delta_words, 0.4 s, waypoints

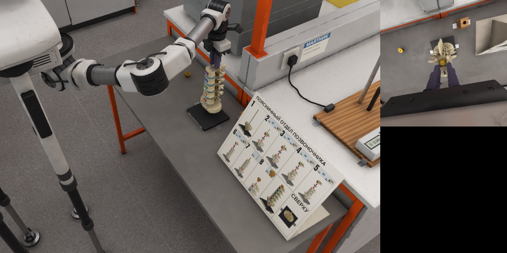R 98 894 1105, 0 100 0, 53 0 -85, 17. Base. Camera 1171, 0 75 66, 100 -1 0

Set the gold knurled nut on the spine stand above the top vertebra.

R left 50 up 49 near 2 tipaway 0 B500500500
